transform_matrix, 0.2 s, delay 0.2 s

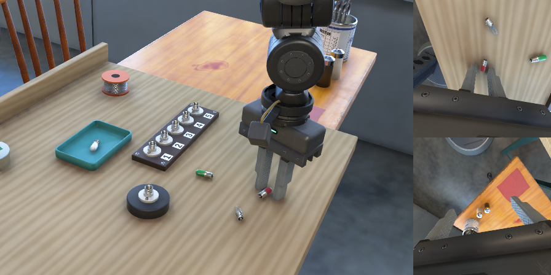R 456 27 247, 0 0 -100, 0 100 0, 110. L 226 494 13, 0 0 -100, 96 29 0, 22. Camera -246 926 486, 71 -46 -54, -50 -86 9
right matrix: -1.000 0.000 0.000 0.456 0.000 1.000 -0.001 0.027 0.000 -0.001 -1.000 0.247; gripper: 0.110
left matrix: -0.290 0.957 -0.004 0.226 0.957 0.290 0.001 0.494 0.003 -0.004 -1.000 0.013; gripper: 0.022

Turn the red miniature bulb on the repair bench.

left matrix: -0.298 0.954 -0.004 0.226 0.954 0.298 0.001 0.494 0.002 -0.004 -1.000 0.013; gripper: 0.017
